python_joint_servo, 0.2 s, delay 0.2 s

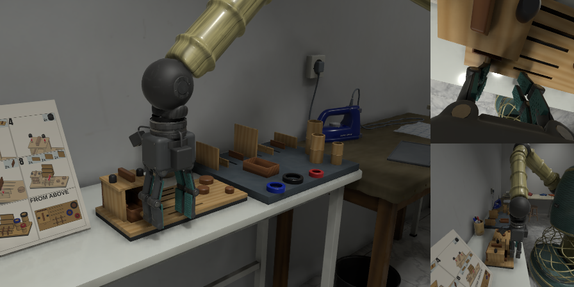R joints 123 -12 55 97 -53 -50 92, 565 296 40, 0 0 -100, -12 -99 0, 57. Torso joints 411. Camera 21 766 377, 65 -71 -28, -73 -68 2
arm.servo_j([2.145, -0.214, 0.953, 1.695, -0.933, -0.873, 1.601])
arm.gripper.move(0.057)
torso.move(0.411)

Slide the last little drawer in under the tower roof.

arm.servo_j([2.136, -0.210, 0.945, 1.673, -0.928, -0.883, 1.576])
